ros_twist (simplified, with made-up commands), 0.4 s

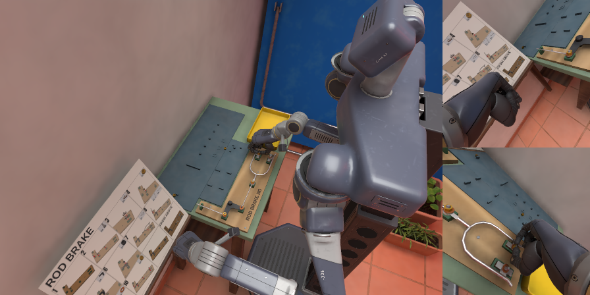R 311 -162 23, 4 0 -100, 99 10 4, 0, tips 17 35 106, 20 56 108, 6 44 69, -10 42 62, -21 41 56. L 361 338 66, -1 0 -100, -90 43 1, 0, tips 21 -44 80, 18 -47 124, 6 -44 74, -10 -40 66, -22 -39 60. Base. Camera 138 635 1005, 26 -59 -76, -92 -39 0

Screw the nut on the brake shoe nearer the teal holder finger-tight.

right_twist: {linear: {x: 0.000, y: 0.000, z: 0.000}, angular: {x: 0.00, y: 0.00, z: 0.00}}
right_gripper: {position: 0.005}
right_thumb: {thumb_x: -0.003, thumb_y: -0.022, thumb_z: 0.004}
right_index: {index_x: -0.005, index_y: 0.025, index_z: 0.005}
right_middle: {middle_x: 0.000, middle_y: 0.000, middle_z: 0.000}
right_ring: {ring_x: 0.000, ring_y: 0.000, ring_z: 0.000}
right_little: {little_x: 0.000, little_y: 0.000, little_z: 0.000}
left_twist: {linear: {x: 0.000, y: 0.000, z: 0.000}, angular: {x: 0.00, y: 0.00, z: 0.00}}
left_gripper: {position: 0.000}
left_thumb: {thumb_x: 0.000, thumb_y: 0.000, thumb_z: 0.000}
left_index: {index_x: 0.000, index_y: 0.000, index_z: 0.000}
left_middle: {middle_x: 0.000, middle_y: 0.000, middle_z: 0.000}
left_ring: {ring_x: 0.000, ring_y: 0.000, ring_z: 0.000}
left_little: {little_x: 0.000, little_y: 0.000, little_z: 0.000}
cmd_vel: {linear: {x: 0.000, y: 0.000}, angular: {z: 0.000}}
